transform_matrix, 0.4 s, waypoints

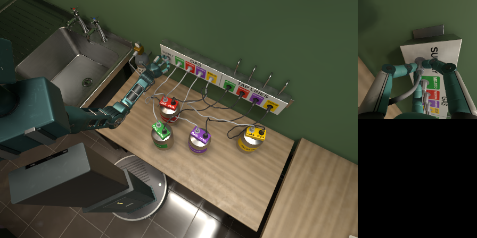R 439 -535 288, 49 -84 -23, -46 -47 75, 10, tips 0 -9 147, 17 10 150, -9 5 148. Base. Camera -355 -286 1293, 38 -15 -91, -41 -91 -2
matrix: 0.742 -0.456 0.491 0.439 0.264 -0.474 -0.840 -0.535 0.616 0.753 -0.232 0.288; gripper: 0.010; thumb: 0.000 -0.009 0.147; index: 0.017 0.010 0.150; middle: -0.009 0.005 0.148
base: 0.000 0.000 0.000

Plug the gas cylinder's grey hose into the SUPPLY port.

matrix: 0.690 -0.476 0.545 0.440 0.349 -0.440 -0.827 -0.536 0.634 0.761 -0.138 0.287; gripper: 0.044; thumb: 0.000 0.023 0.121; index: -0.027 -0.016 0.103; middle: 0.030 -0.020 0.102
